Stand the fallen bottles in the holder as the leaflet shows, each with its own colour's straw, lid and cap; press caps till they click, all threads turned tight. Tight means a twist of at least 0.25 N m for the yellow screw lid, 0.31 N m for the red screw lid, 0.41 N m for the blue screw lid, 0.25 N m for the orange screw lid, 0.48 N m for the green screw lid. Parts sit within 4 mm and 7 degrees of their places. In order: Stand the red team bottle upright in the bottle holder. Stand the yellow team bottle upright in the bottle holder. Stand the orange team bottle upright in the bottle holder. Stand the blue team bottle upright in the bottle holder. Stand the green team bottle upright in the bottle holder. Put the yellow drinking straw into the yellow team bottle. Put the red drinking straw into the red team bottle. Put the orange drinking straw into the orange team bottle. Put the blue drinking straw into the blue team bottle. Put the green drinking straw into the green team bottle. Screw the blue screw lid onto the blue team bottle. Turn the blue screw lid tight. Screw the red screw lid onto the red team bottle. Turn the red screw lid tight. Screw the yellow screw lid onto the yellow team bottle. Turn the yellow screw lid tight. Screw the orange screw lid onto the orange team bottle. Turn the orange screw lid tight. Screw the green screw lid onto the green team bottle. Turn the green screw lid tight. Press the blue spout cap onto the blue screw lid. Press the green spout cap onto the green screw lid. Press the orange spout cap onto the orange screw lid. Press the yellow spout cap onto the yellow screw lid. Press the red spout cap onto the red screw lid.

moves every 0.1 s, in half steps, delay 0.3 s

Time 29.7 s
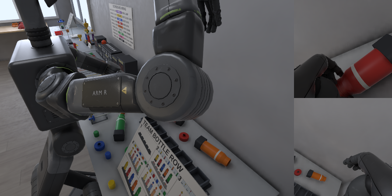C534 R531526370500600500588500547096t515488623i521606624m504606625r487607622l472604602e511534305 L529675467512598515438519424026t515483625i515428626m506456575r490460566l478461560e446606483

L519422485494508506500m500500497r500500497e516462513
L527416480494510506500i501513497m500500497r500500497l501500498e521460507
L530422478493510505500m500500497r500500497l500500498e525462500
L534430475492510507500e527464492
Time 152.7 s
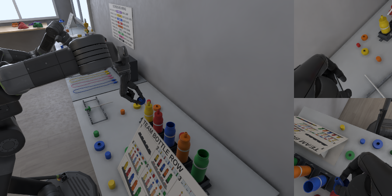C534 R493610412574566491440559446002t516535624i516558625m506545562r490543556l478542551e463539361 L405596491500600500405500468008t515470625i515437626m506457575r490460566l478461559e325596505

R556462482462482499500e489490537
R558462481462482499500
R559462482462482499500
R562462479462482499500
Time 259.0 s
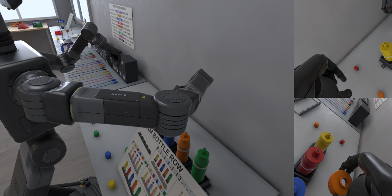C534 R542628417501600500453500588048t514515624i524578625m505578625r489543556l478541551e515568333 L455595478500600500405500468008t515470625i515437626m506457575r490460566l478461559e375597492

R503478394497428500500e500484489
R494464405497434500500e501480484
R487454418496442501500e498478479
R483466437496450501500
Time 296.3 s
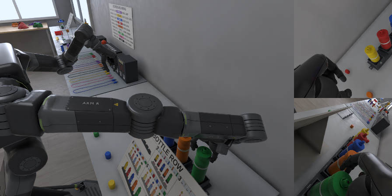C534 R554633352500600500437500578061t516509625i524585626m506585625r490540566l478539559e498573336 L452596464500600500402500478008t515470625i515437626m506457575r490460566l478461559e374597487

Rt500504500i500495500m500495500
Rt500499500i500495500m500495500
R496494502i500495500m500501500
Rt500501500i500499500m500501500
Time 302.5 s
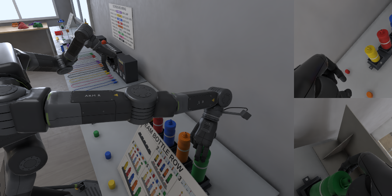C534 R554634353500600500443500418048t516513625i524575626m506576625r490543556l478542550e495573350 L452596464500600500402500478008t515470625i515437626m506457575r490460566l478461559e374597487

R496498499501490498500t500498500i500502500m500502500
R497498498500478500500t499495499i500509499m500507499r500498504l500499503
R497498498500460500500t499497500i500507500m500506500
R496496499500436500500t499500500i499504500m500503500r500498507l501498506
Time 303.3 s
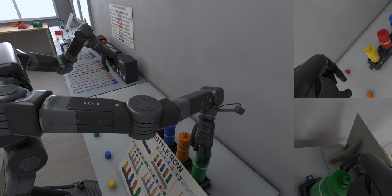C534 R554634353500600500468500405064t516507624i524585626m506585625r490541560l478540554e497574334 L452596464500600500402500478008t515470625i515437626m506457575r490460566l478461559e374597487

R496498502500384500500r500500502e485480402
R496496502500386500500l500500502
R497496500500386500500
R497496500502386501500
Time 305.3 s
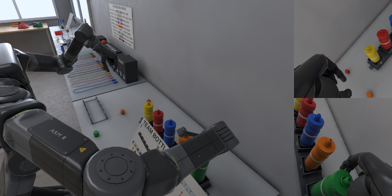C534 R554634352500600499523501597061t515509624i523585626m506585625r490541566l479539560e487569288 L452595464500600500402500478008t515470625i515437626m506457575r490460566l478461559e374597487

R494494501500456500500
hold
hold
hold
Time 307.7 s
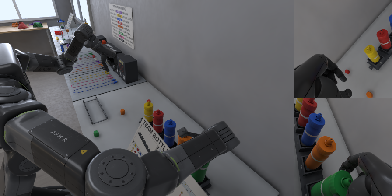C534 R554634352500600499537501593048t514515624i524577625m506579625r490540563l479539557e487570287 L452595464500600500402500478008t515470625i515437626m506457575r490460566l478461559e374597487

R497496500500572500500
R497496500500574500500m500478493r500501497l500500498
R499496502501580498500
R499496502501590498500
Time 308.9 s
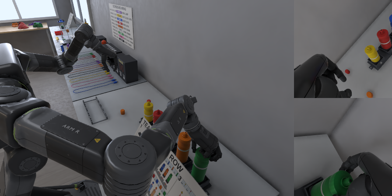C534 R554634353501600500583500444048t515515624i523577625m506578625r490542556l478541551e491572297 L452596464500600500402500478008t515470625i515437626m506457575r490460566l478461559e374597487

R494498498497594500500
R493498499497562500500
R494496501500536500500
R496496499500524500500
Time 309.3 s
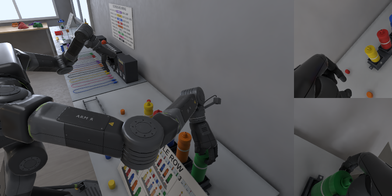C534 R554634353500600500523500403048t515515624i523577625m506578625r490543556l478541551e496576316 L452596464500600500402500478008t515470625i515437626m506457575r490460566l478461559e374597487

R497496498500522500500
R497496500498520499500
R497496500498520499500
R497496500500522500500
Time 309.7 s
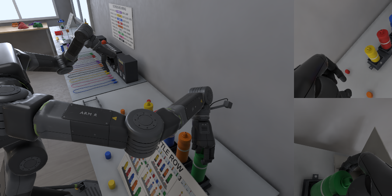C534 R554634353500600500497500400048t515515624i523577625m506578625r490543556l478541551e497577325 L452595464500600500402500478008t515470625i515437626m506457575r490460566l478461559e374597487

R497496500500522500500
R497496500500522500500
R494496501499522502500
R494496501500524500500
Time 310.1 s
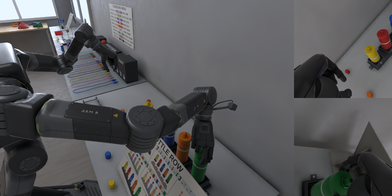C534 R554634353500600500483500401048t513515624i524576625m506579625r490543556l478541551e497578329 L452596464500600500402500478008t515470625i515437626m506457575r490460566l478461559e374597487

R497496500498520499500t510539488e501490528
R497496500498516499500
R497496500500512500500
R494496501500510500500t513539488
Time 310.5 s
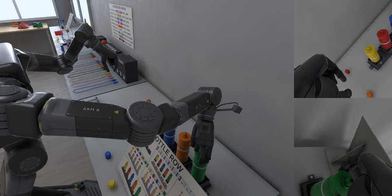C534 R554634353500600500469500405047t510515624i524576625m507579625r490543556l478541551e497578334 L452596464500600500402500478008t515470625i515437626m506457575r490460566l478461559e374597487

R494496501500510500500
R494496501500510500500t515539488
hold
R494496501500506500500t516540488m498477492
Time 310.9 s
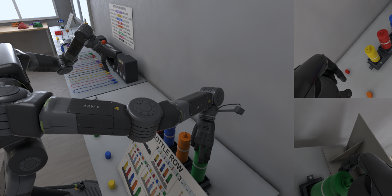C534 R554634353500600500463500407047t509515624i525576625m507579625r490543556l478541551e497576336 L452596464500600500402500478008t515470625i515437626m506457575r490460566l478461559e374597487

R496496499500500500500
Rt517540487
hold
hold
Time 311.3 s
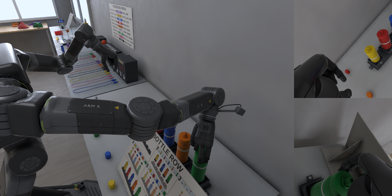C534 R554634353500600500461500408047t510515624i525576625m507579625r490543556l478541551e497576337 L452596464500600500402500478008t515470625i515437626m506457575r490460566l478461559e374597487

hold
Rt515539489m499478493
Rt508519497i498491498m499489497
R497496500500502500500t500500499i500501500m500500501
Rt500499500m500501500
Rt501499500i500502500m500501500
R494496501t501499500i500502500m500502499
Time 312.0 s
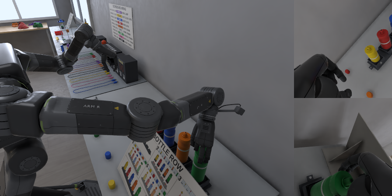C534 R554634352500600500463500407048t511515624i525576625m506579625r490543556l478541551e497576337 L452596464500600500402500478008t515470625i515437626m506457575r490460566l478461559e374597487

Rt501498500i500503500m500503500
Rt503493500i499507500m500507500r500498503l501498502
Rt503496500i499506500m500504500r500498506l501498505
Rt503499500i499503500m500501500r500498506l500498505
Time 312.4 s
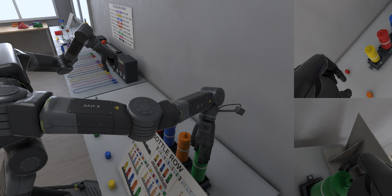C534 R554634353500600500462500407053t511512624i525579625m506581626r490543556l478541551e497576337 L452596464500600500402500478008t515470625i515437626m506457575r490460566l478461559e374597487

Rt502502500i499500500m500497500r500500502
Rm500498500r500500502l500500502
Ri500499500r500500502l501500502
R497496498
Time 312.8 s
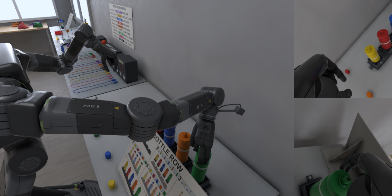C534 R554634353500600500462500407063t514508624i524585625m506586626r490540561l479539555e497576337 L452596464500600500402500478008t515470625i515437626m506457575r490460566l478461559e374597487

Rr500500502l500500502
Rr500500502
R497498500r500500502
hold
R496478502500498500500t500497501i500504500m500504500e502476494
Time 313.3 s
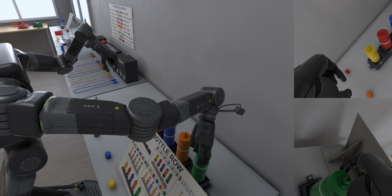C534 R554634352500600500462500407060t515509624i524584625m506584626r490540564l479539558e497576337 L452596464500600500402500478008t515470625i515437626m506457575r490460566l478461559e374597487

R493446505502496501500e508446486
R483426515509488505500t500497500e512428471
R468430531516476512500e506434467
R465452531516474512500e504456472
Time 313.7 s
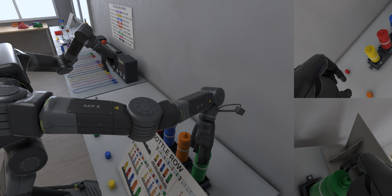C534 R554634353500600500463500407062t515508624i524585625m506585626r490540566l478539559e497575336 L452596464500600500402500478008t515470625i515437626m506457575r490460566l478461559e374597487

R477474520509484507500e501482486
hold
hold
hold
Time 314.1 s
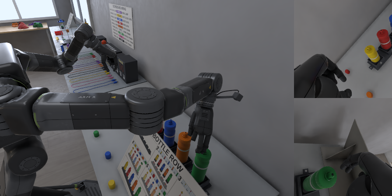C534 R550621358494600507474506403068t515506624i524588625m506588626r490540566l478539559e499563330 L452595464500600500402500478008t515470625i515437626m506457575r490460566l478461559e374597487

R471484531513478510500t500504500i500497500m500497500e502480491
R445474561525456520500t500506500i500495500m500495500e500458484 Le501500498
R427468580533440526500t500506500i500495500m500495500e496452482
R423476582535436527500i500498500m500498499e497466490
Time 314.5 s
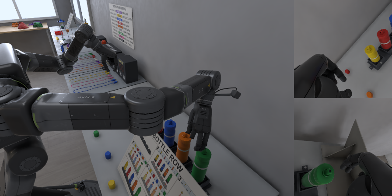C534 R549620358493599509476507403068t515506624i524588625m506588626r490540566l478539559e499562329 L452596464500600500402500478008t515470625i515437626m506457575r490460566l478461559e374597487

R423480585536434526500t501514499i499494500m500493499r500500498l501500499e500484497
R425484586533432523500t500503500i500498500m500498500r499500500l501500500e499496504
R422482589532430520500t500498500r500500501e500500513
R421484591532430518500r500500501l500500501e501504521
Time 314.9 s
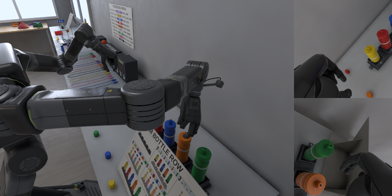C534 R536616373473594522509525404057t515512624i524583625m506583625r490540566l478539559e498555326 L452595464500600500402500478008t515470625i515437626m506457575r490460566l478461559e374597487

R417486590530430513500t500496500i500501500m500501500e500500526
R412490586530428511500
R404502577526428505500
R397514567527426501500
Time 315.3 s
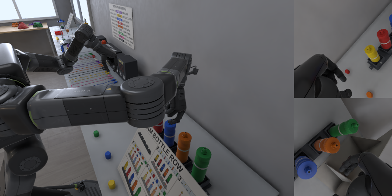C534 R521613390449583522545548425052t515514624i524581625m506581625r490540566l479539559e498554328 L452596464500600500402500478008t515470625i515437626m506457575r490460566l478461559e374597487

R391532544527428495500
R392546522526428493500
R396560497525428487500
R405570479526430483500
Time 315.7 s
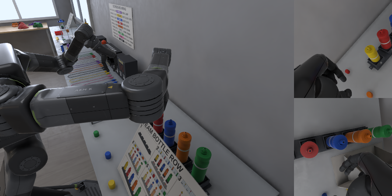C534 R502613405438578508571561465054t515512624i524581625m506581625r490540566l479539560e498556332 L452596464500600500402500478008t515470625i515437626m506457575r490460566l478461559e374597487

R409576464527430478500
R417574457526432477500
R417576453525432471500
R416576452526434470500
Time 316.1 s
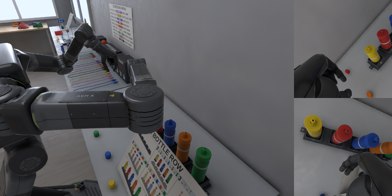C534 R482625406445583492582556514054t515512624i524581625m506581625r490540566l479539560e499562328 L452596464500600500402500478008t515470625i515437626m506457575r490460566l478461559e374597487

R416576452527436468500
R422576454525440469500
R430572460523448470500e484558472
R439568465521456473500e481558475
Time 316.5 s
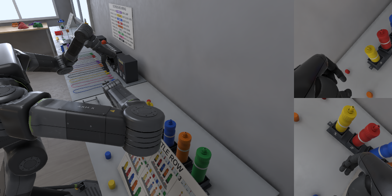C534 R467640398467593486573535559054t515512624i524581625m506581625r490540566l479539560e498571319 L452596464500600500402500478008t515470625i515437626m506457575r490460566l478461559e374597487

R454564474520462478500e480552477
R469558481516470482500e480544480
R485538490510482487500
R494516495
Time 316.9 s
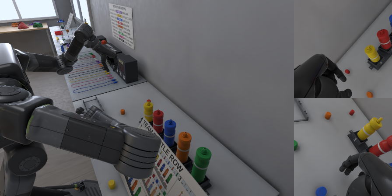C534 R454655390491599493550511586054t515512624i524581625m506581625r490540566l479539560e494582313 L452595464500600500402500478008t515470625i515437626m506457575r490460566l478461559e374597487

hold
hold
hold
hold
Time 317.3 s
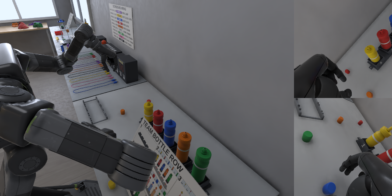C534 R450663388500600500538500593054t515512624i524581625m506581625r490540566l479539560e492588310 L452595464500600500402500478008t515470625i515437626m506457575r490460566l478461559e374597487

hold
R500498500
hold
R500498500
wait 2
R498524496t500506500i500495500m500495500
R497548495
R497558495501498498500i500495500m500495500
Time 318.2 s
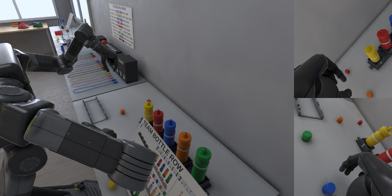C534 R450663388500600500538500593054t515512624i524581625m506581625r490540566l479539560e492588310 L452596464500600500402500478008t515470625i515437626m506457575r490460566l478461559e374597487

R497552498t500504500i500495500m500495500e492524507
R498544499t500503500i500495500m500495500
R498536499t500503500i500495500m500495500
R498522499t500504500i500495500m500495500
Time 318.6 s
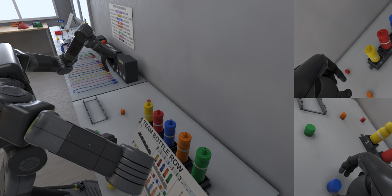C534 R450672387500600500537500593043t515518624i524576625m506576625r490540566l479539560e490592310 L452596464500600500402500478008t515470625i515437626m506457575r490460566l478461559e374597487

Rt500504500i500495500m500495500
Rt500504500i500495500m500495500
Rt500504500i500495500m500495500
Rt500504500i500495500m500495500
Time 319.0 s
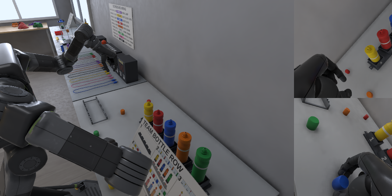C534 R450679387501600500537500593032t515522624i524569625m506569625r490540566l479539560e489595311 L452596464500600500402500478008t515470625i515437626m506457575r490460566l478461559e374597487

Rt500499500i500494500m500499500
Rt500506499i500497499m500497499
Rt501518495i499494497m500493496r500500497l500500498
Rt503529491i498490496m500488495l501500497
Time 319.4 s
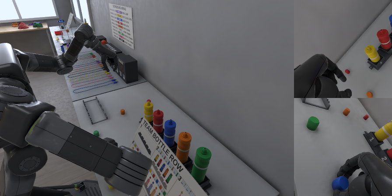C534 R450678387501600500537500593025t515524625i524564626m506564626r490540566l479539560e489596311 L452596464500600500402500478008t515470625i515437626m506457575r490460566l478461559e374597487

R502478501500502500500t503529490i498488495m499487494r500500497
R508444506500506500500i498486496r500500497l501501497
R529414518500516500500m499486494r500500497e518456499
R558408536500530500500r500500497l500500498e524448511
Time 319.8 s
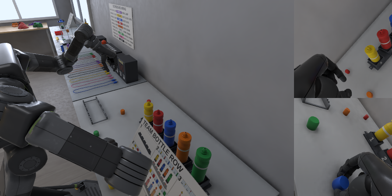C534 R450678387500600500537500593022t515527624i524563625m507564625r490540564l479539557e489596311 L452596464500600500402500478008t515470625i515437626m506457575r490460566l478461559e374597487

R585414554500542500500i497486495r500500497l500500498e523452526
R597424564500550500500e522460537
R606432566500556500500r500501497l500501498e517468546
R609436565500562500500e515472555
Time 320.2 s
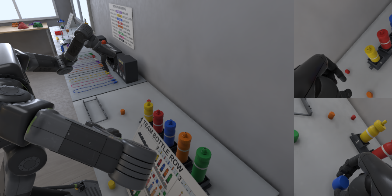C534 R458663392500600500550499587021t515527624i525563626m505564625r490540560l479539555e492589311 L452595464500600500402500478008t515470625i515437626m506457575r490460566l478461559e374597487

R610438558500564500500e511476557
R612436552500568500500t504527491r500501499l500501499e511476554
R616432537498570499500e508474552
R618428521498572499500e507472543
